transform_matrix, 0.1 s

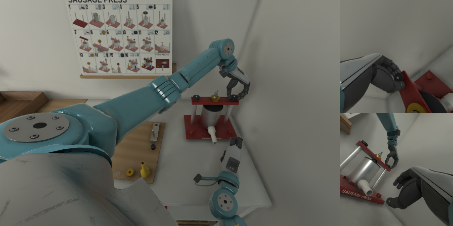R 498 129 84, 77 34 -54, 55 6 83, 40, tips 15 19 124, 21 74 125, 4 74 125. L 662 236 195, 0 0 -100, -73 69 0, 22, tips 15 -29 124, 24 -66 125, 6 -65 125. Base. Head 47 42. Camera 111 62 553, 50 54 -67, 74 -68 0
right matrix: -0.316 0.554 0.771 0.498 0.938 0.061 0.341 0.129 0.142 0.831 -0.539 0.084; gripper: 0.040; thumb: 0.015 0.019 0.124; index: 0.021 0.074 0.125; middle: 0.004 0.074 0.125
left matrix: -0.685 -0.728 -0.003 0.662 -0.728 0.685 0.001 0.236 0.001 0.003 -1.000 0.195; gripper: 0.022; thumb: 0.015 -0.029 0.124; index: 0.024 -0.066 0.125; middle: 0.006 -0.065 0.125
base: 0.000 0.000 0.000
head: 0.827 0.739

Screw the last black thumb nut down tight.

right matrix: -0.316 0.553 0.771 0.497 0.938 0.061 0.341 0.129 0.142 0.831 -0.538 0.084
left matrix: -0.796 -0.605 -0.003 0.662 -0.605 0.796 0.002 0.235 0.001 0.003 -1.000 0.196; gripper: 0.007; thumb: 0.016 -0.042 0.121; index: 0.023 -0.060 0.123; middle: 0.006 -0.058 0.123
